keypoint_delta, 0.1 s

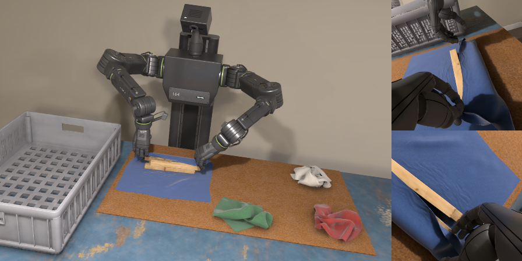R -118 740 1411, 8 74 66, -9 67 -74, 37, tips 12 14 105, 18 63 105, 3 64 105, -10 64 102, -24 65 92. L 105 750 1356, 5 93 38, 98 -12 17, 0, tips 15 -47 99, 17 -54 104, 4 -35 103, -10 -43 102, -23 -45 91. Base. Camera 807, 4 41 91, 99 -10 0

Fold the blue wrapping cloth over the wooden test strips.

R500498502500502497501496504t500500500i500500500m500500500r500500500l500500500 L500500500t500493496i499507498m500501499r500499500l500500500 B500500500
